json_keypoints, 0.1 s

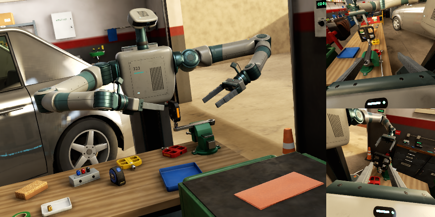R 542 -37 1064, -47 82 -34, 87 50 0, 56. L 390 253 1008, 14 -90 -41, -99 -16 1, 128. Base. Camera 2030 -234 1398, -96 15 -22, 18 97 -13
{"right": {"points": [597.9, -134.6, 1104.7, 508.9, -55.4, 1064.2, 574.9, -17.7, 1064.2]}, "left": {"points": [372.9, 360.7, 1057.2, 317.3, 240.8, 1008.3, 463.3, 264.6, 1007.5]}, "base": [0.0, 0.0, 0.000]}

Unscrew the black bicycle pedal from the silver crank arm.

{"right": {"points": [546.7, -154.8, 1043.2, 484.0, -49.6, 1021.3, 547.7, -32.3, 1021.5]}, "left": {"points": [420.6, 303.6, 1068.6, 365.1, 177.9, 1037.1, 511.4, 200.4, 1037.3]}, "base": [0.1, -0.1, 0.000]}
